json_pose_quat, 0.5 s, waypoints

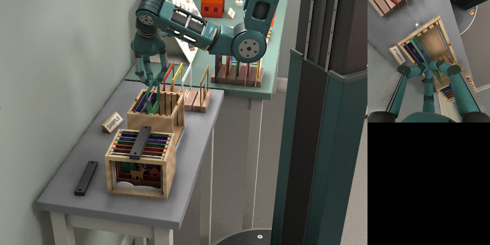R 335 -222 991, -4 4 -100, 17 98 3, 0, tips 0 -7 151, 9 5 153, -6 4 151. Base. Camera 897 1056 1673, -40 -76 -51, -89 46 0
{"arm": {"position": [0.335, -0.222, 0.991], "rotation": [0.022, -0.085, -0.996, -0.018], "gripper": 0.000, "thumb": [0.000, -0.007, 0.151], "index": [0.009, 0.005, 0.153], "middle": [-0.006, 0.004, 0.151]}, "base": [0.000, 0.000, 0.000]}

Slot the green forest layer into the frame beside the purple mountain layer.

{"arm": {"position": [0.335, -0.222, 0.930], "rotation": [0.020, -0.085, -0.996, -0.016], "gripper": 0.005, "thumb": [0.000, 0.007, 0.144], "index": [-0.011, -0.006, 0.139], "middle": [0.010, -0.006, 0.140]}}
